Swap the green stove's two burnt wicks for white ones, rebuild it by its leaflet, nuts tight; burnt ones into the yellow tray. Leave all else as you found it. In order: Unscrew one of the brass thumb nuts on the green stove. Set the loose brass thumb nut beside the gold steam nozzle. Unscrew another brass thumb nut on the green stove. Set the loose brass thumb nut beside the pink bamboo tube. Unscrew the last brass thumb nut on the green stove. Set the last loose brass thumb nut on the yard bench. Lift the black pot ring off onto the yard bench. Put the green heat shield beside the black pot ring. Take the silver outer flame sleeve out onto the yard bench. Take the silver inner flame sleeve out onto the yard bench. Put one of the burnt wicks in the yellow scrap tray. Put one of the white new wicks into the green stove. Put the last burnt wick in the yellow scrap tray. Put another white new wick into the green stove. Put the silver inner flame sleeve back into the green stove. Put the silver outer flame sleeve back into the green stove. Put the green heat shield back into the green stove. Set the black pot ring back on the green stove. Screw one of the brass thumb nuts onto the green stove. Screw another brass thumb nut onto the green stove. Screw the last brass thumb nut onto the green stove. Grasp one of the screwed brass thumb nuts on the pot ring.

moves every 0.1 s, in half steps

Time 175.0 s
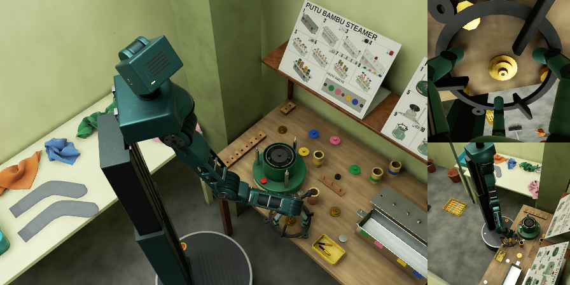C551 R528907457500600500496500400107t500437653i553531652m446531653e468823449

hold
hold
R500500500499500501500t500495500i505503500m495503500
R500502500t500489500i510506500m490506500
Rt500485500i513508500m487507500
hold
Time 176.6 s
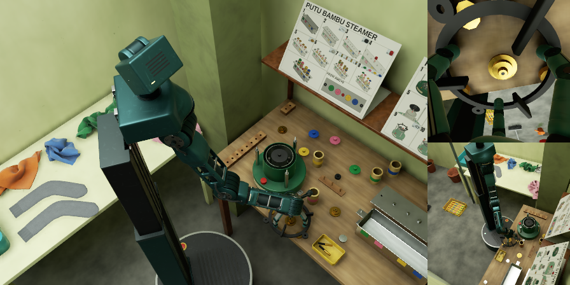C551 R528906457500600500497500400121t500431654i559534656m440535655e468823449

R499444501500502500500i529517487m475515489
R495416503501506499500t500476492i530517486m473516488
R488394508501510499500i532518485m472516487
R481382510500512500500i533519483m470517486
R480376514500512500500t500475491i535520482m469518485
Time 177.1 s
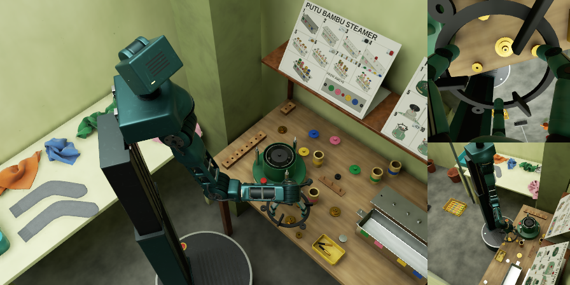C551 R526881459500600500489500401121t500430654i559534655m440535655e459826451

R480378517500514500500i536521481m467519484
R482386526499514501500t500474491i538522480m466520483
R484396542499514501500i539523479m465520482
R490420569500514500500t500474492i541524478m463521481
R495446595501514501500i542524476m462522480
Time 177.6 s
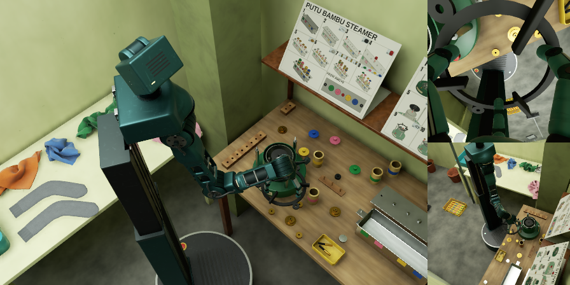C551 R521857471500600499476499403121t500431653i559534655m440535655e457826453

R498466613501514501500i543525475m461523479
R501476622500514500500i544525474m460523477
R504482624501512499500m458524476
R504486622501512499500m457525474
R503496613501512499500
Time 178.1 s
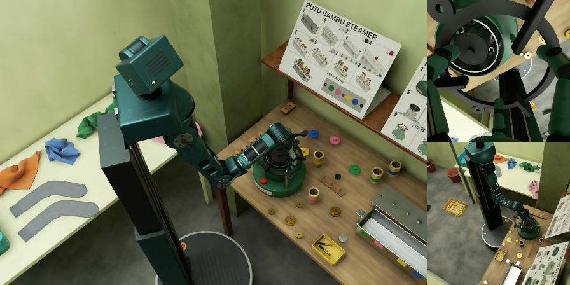C551 R522852502499600499464499407121t500431653i559534655m440535655e461825463

R501508598501510499500
R501522565503506500500
R500530533
R500522508501500499500
hold
